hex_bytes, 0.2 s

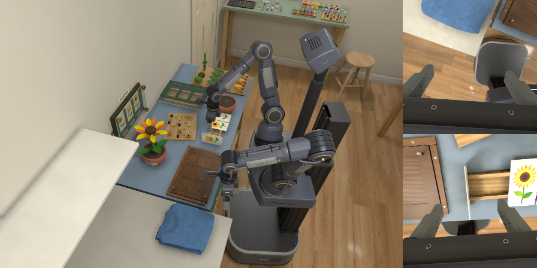R 85 1180 1214, 0 100 0, 28 0 96, 83. L 125 1081 686, 0 100 0, 4 0 100, 110. Base. Camera 1335, 2 72 69, 100 -2 0

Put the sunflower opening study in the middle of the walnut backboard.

7CB7DE95780080080044C800800800800800800000800800800
